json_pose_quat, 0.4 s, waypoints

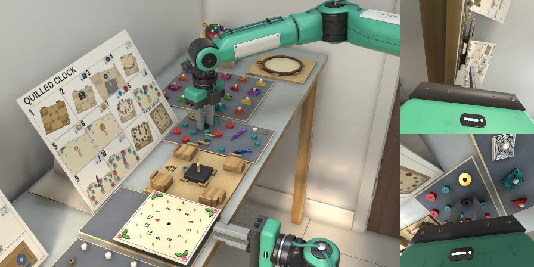R 710 -203 19, 1 1 -100, -36 -93 -1, 28. L 501 184 28, 100 0 0, 0 0 100, 12. Base. Camera 207 874 768, 36 -75 -55, -91 -42 -3
{"right": {"position": [0.710, -0.203, 0.019], "rotation": [0.005, -0.983, 0.183, -0.002], "gripper": 0.028}, "left": {"position": [0.501, 0.184, 0.028], "rotation": [0.499, 0.501, 0.500, 0.501], "gripper": 0.012}, "base": [0.000, 0.000, 0.000]}

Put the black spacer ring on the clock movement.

{"right": {"position": [0.710, -0.202, 0.024], "gripper": 0.000}}
